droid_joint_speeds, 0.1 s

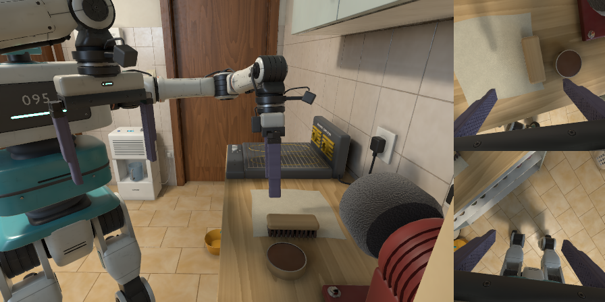R joints 107 0 -78 86 -73 103 -90, 365 72 213, 0 0 -100, 0 -100 0, 128. L joints 89 64 -76 92 -90 92 -111, 512 370 119, 16 -9 -98, 64 -75 18, 128. Torso joints 360. Camera 820 -72 408, -67 64 -37, 69 72 -1

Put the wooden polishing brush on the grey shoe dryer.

[-0.02, 0.00, -0.02, 0.02, -0.02, -0.02, 0.01, 0.00, 0.24, -0.36, -0.40, -0.21, -0.43, -0.02, 0.16, 0.00, 0.014]
